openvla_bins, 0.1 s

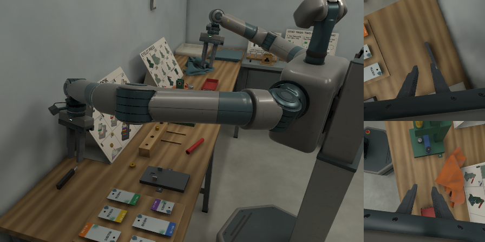R 139 -317 1568, -18 93 31, -82 -31 48, 40. L -395 133 1037, -13 94 30, -87 -26 42, 34. Base. Camera 751, 3 -86 -51

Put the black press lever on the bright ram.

128 128 128 128 128 128 79 123 136 131 128 121 125 67 128 128 128
